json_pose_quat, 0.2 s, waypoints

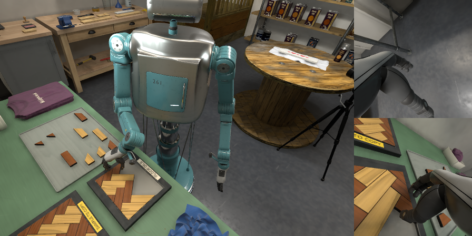R 401 -171 851, 0 0 -100, 24 -97 0, 44, tips 15 17 125, 24 77 126, 6 76 125. L 152 391 575, -34 24 -91, -94 -1 34, 96, tips 15 12 123, 21 -106 124, 4 -106 125. Base. Camera 886 190 1680, -74 -12 -66, -22 97 7
{"right": {"position": [0.401, -0.171, 0.851], "rotation": [0.001, 0.993, 0.121, -0.001], "gripper": 0.044, "thumb": [0.015, 0.017, 0.125], "index": [0.024, 0.077, 0.126], "middle": [0.006, 0.076, 0.125]}, "left": {"position": [0.152, 0.391, 0.575], "rotation": [0.039, 0.678, -0.704, -0.208], "gripper": 0.096, "thumb": [0.015, 0.012, 0.123], "index": [0.021, -0.106, 0.124], "middle": [0.004, -0.106, 0.125]}, "base": [0.000, 0.000, 0.000]}

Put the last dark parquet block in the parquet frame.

{"right": {"position": [0.400, -0.190, 0.862], "rotation": [0.001, 0.989, 0.147, -0.001], "gripper": 0.048, "thumb": [0.015, 0.015, 0.125], "index": [0.024, 0.079, 0.126], "middle": [0.006, 0.078, 0.125]}}
